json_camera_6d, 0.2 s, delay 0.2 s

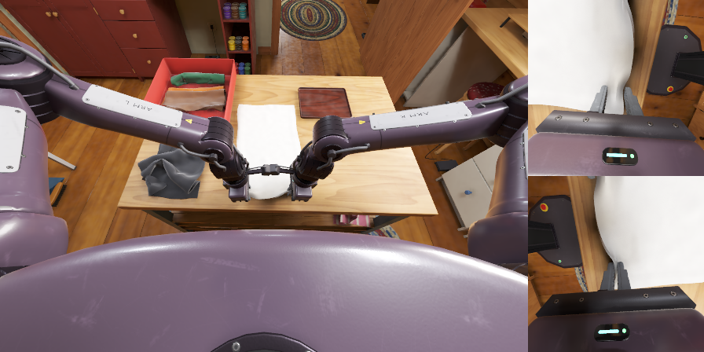R 90 52 634, -15 40 91, 0 -92 40, 5. L -57 55 635, 14 40 90, 0 91 -41, 31. Base. Head 0 63. Camera 603, 0 -46 -89
{"right": {"position": [0.090, 0.052, 0.634], "rotation": [-0.989, -0.059, -0.136, -0.001, -0.916, 0.402], "gripper": 0.005}, "left": {"position": [-0.057, 0.055, 0.635], "rotation": [0.990, -0.062, -0.130, 0.004, 0.913, -0.408], "gripper": 0.031}, "base": [0.000, 0.000, 0.000], "head": [-0.001, 1.100]}

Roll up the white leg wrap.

{"right": {"position": [0.091, 0.056, 0.635], "rotation": [-0.990, -0.057, -0.130, -0.001, -0.912, 0.411], "gripper": 0.002}, "left": {"position": [-0.057, 0.057, 0.635], "rotation": [0.989, -0.063, -0.130, 0.004, 0.912, -0.411], "gripper": 0.017}, "base": [0.000, 0.000, 0.000], "head": [0.000, 1.099]}
